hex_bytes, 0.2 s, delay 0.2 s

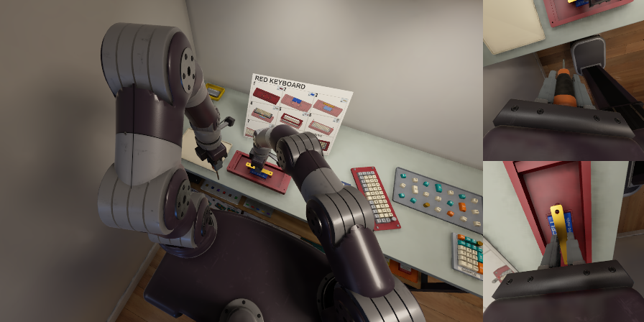R 79 849 449, 0 100 -1, -42 -1 -91, 17. L -90 640 360, 0 100 0, 64 0 -77, 30. Base. Head 24 60. Camera 1755, 0 87 50, 100 0 0

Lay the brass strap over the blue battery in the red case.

7FC80C81B800800800FFF800800800800800800FFF800800800800800
